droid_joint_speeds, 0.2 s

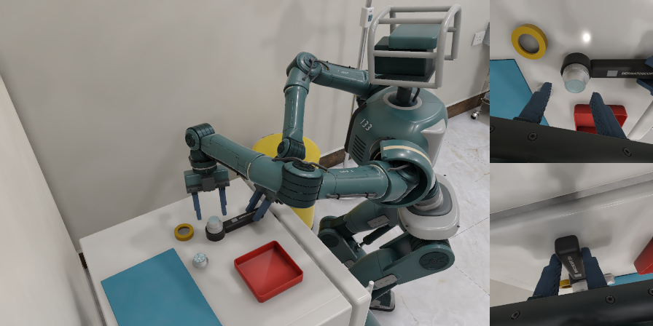R joints 116 -19 -109 84 -97 51 -108, 409 248 24, 45 37 -82, -64 77 0, 30. L joints 117 39 -116 78 -79 104 -33, 508 324 84, -14 33 -93, -91 -41 -1, 56. Torso joints 253. Base. Camera 242 1095 892, 17 -76 -62, -98 -19 -3

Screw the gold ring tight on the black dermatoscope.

[0.00, 0.00, 0.00, 0.00, 0.00, 0.00, 0.00, 0.86, -0.16, -0.08, 0.17, -0.77, 0.30, -0.11, 0.68, 0.36, 0.000, 0.000, 0.000, 0.00]
